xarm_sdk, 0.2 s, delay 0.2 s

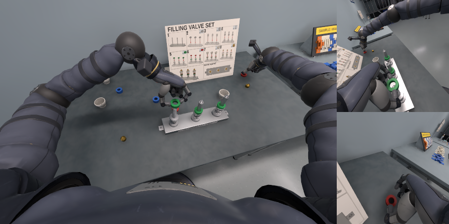R 782 -455 31, 26 22 -94, 64 -77 0, 29, tips 16 16 107, 16 78 108, 6 44 74, -10 40 66, -22 39 60. L 376 -7 168, -32 -12 -94, -34 94 0, 19, tips 17 -23 107, 17 -68 108, 6 -45 63, -10 -43 56, -22 -42 51. Base. Camera 121 4 504, 55 3 -83, 6 -100 0
right.set_servo_cartesian([781.5, -455.2, 31.2, 179.9, -20.0, 39.9])
right.set_gripper_position(260)
right.move_thumb(16.1, 16.2, 106.9)
right.move_index(15.9, 77.5, 108.0)
right.move_middle(6.0, 43.6, 74.2)
right.move_ring(-10.1, 39.9, 66.1)
right.move_little(-21.7, 39.0, 59.6)
left.set_servo_cartesian([376.0, -7.0, 168.4, 179.9, -20.1, -160.0])
left.set_gripper_position(165)
left.move_thumb(16.9, -22.9, 107.0)
left.move_index(17.1, -68.4, 108.2)
left.move_middle(6.2, -44.8, 62.7)
left.move_ring(-10.0, -43.3, 55.6)
left.move_little(-21.8, -41.9, 50.9)
base.move(0.0, 0.0, 0.0)

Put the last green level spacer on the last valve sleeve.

right.set_servo_cartesian([781.9, -454.8, 31.3, 179.8, -20.0, 40.0])
right.set_gripper_position(259)
right.move_thumb(16.5, 15.7, 106.7)
right.move_index(15.8, 77.5, 108.0)
right.move_middle(5.9, 43.2, 74.8)
right.move_ring(-10.2, 39.9, 66.1)
right.move_little(-21.4, 38.9, 59.6)
left.set_servo_cartesian([377.8, -7.4, 147.4, 179.9, -20.1, -160.0])
left.set_gripper_position(32)
left.move_thumb(17.4, -29.5, 104.6)
left.move_index(18.4, -60.0, 105.3)
left.move_middle(6.2, -44.8, 62.6)
left.move_ring(-10.1, -43.6, 55.4)
left.move_little(-21.2, -41.1, 51.7)
